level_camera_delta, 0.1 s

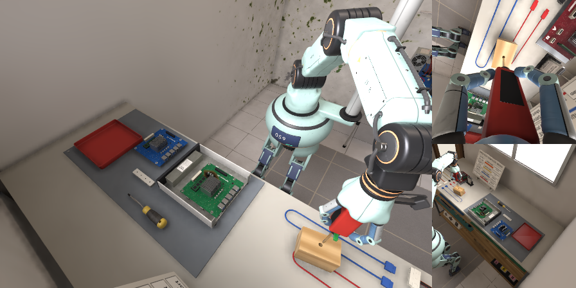R 279 485 209, 0 100 0, -62 0 -78, 41, tips 0 -25 145, 26 14 146, -27 15 146. Base. Camera 703, -2 72 69, 100 3 0

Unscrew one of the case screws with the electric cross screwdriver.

R481493508500492499486t500518491i473486485m530487485 B500500500
